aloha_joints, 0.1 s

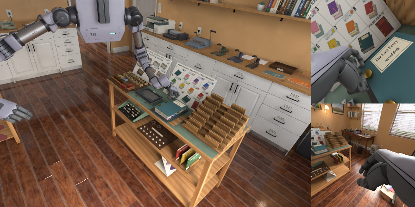R joints 5 65 81 117 -77 -41, 419 -478 306, -19 49 -85, 81 57 15, 14, tips 15 32 125, 22 62 125, 5 61 126, -11 40 66, -27 37 60. L joints -22 19 93 -20 -76 103, 248 496 48, -1 0 -100, 2 -100 0, 11, tips 13 -29 108, 23 -66 109, 5 -44 72, -12 -42 63, -27 -37 57. Torso joints 628. Base. Camera 1257 -332 867, -69 45 -56, 50 86 8
[-0.392, 0.333, 1.619, -0.345, -1.326, 1.805, 0.11, 0.013, -0.029, 0.108, 0.023, -0.066, 0.109, 0.005, -0.044, 0.072, -0.012, -0.042, 0.063, -0.027, -0.037, 0.057, 0.084, 1.133, 1.412, 2.044, -1.349, -0.709, 0.15, 0.015, 0.032, 0.125, 0.022, 0.062, 0.125, 0.005, 0.061, 0.126, -0.011, 0.040, 0.066, -0.027, 0.037, 0.060, 0.628, 0.000, 0.000, 0.000]

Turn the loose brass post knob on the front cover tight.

[-0.390, 0.333, 1.618, -0.342, -1.327, 1.804, 0.28, 0.016, -0.017, 0.109, 0.023, -0.077, 0.109, 0.005, -0.044, 0.073, -0.012, -0.040, 0.065, -0.027, -0.037, 0.059, 0.084, 1.133, 1.413, 2.043, -1.349, -0.708, 0.15, 0.015, 0.032, 0.125, 0.022, 0.062, 0.126, 0.005, 0.061, 0.126, -0.012, 0.040, 0.066, -0.027, 0.037, 0.060, 0.628, 0.000, 0.000, -0.001]
